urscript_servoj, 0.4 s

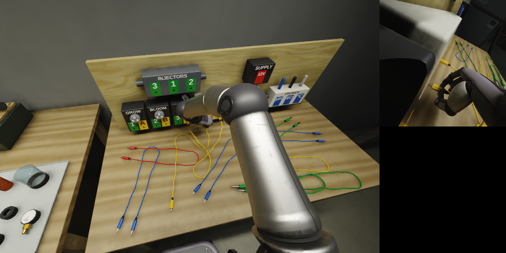R joints 117 4 18 74 108 59 -20, 613 -187 55, 38 0 -92, -16 -98 -7, 1, tips 12 29 90, 16 47 92, 6 38 52, -9 36 47. Torso joints 710. Base. Head -12 48. Camera 129 -17 601, 65 -14 -74, -21 -98 0
servoj([2.0334, 0.0639, 0.3186, 1.2943, 1.8895, 1.0380, -0.3551])
rq_move(252)
set_thumb([0.012, 0.029, 0.090])
set_index([0.016, 0.047, 0.092])
set_middle([0.006, 0.038, 0.052])
set_ring([-0.009, 0.036, 0.047])
set_torso([0.710])
set_base([0.000, 0.000, 0.0000])
set_head([-0.2086, 0.8361])

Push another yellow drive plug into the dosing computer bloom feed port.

servoj([2.0244, 0.0185, 0.2818, 1.3001, 1.8261, 0.9843, -0.2013])
rq_move(255)
set_thumb([0.016, 0.050, 0.076])
set_index([0.021, 0.025, 0.073])
set_ring([-0.009, 0.037, 0.047])
set_base([0.000, 0.000, 0.0003])
